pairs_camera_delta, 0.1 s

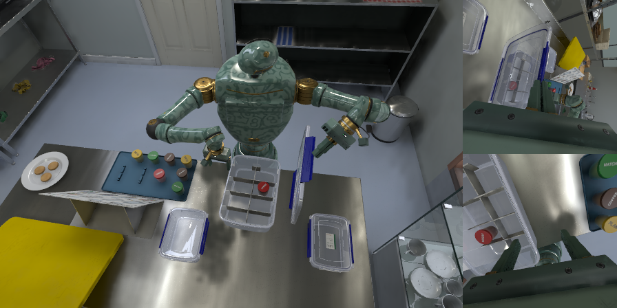R -54 52 1219, 8 58 81, -95 -20 24, 78. L 297 -2 929, -64 68 36, -75 -47 -46, 2. Base. Camera 1204, -7 -57 -82

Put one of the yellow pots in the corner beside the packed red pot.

R: position x=-58 y=-11 z=+13 rotation rx=+0.8 ry=+0.2 rz=+1.6 grip=+3 | L: position x=+0 y=-1 z=+0 rotation rx=+0.1 ry=-0.2 rz=+0.1 grip=-2 | base forward=+0 left=+0 turn_left=+0.0
